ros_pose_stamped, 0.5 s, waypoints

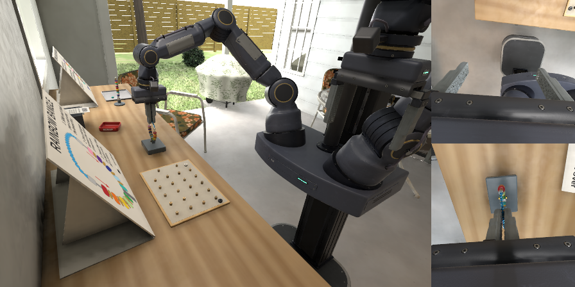R 521 -378 122, 1 0 -100, 100 -2 1, 4. L 340 243 306, 0 0 -100, 0 -100 0, 110. Base. Camera 765 431 466, -49 -74 -47, -85 53 5
right_pose: {position: {x: 0.5207, y: -0.3778, z: 0.1221}, orientation: {x: 0.713, y: 0.701, z: 0.002, w: 0.002}}
right_gripper: {position: 0.0037}
left_pose: {position: {x: 0.3400, y: 0.2435, z: 0.3058}, orientation: {x: -1.000, y: 0.000, z: 0.000, w: 0.000}}
left_gripper: {position: 0.1100}
base: {forward: 0.0000, left: 0.0000, turn_left: 0.000}

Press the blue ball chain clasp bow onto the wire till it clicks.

right_pose: {position: {x: 0.5211, y: -0.3779, z: 0.1197}, orientation: {x: 0.713, y: 0.701, z: 0.001, w: 0.000}}
right_gripper: {position: 0.0000}
left_pose: {position: {x: 0.3412, y: 0.2430, z: 0.3054}, orientation: {x: -1.000, y: 0.000, z: 0.000, w: 0.001}}
base: {forward: -0.0001, left: -0.0001, turn_left: 0.000}
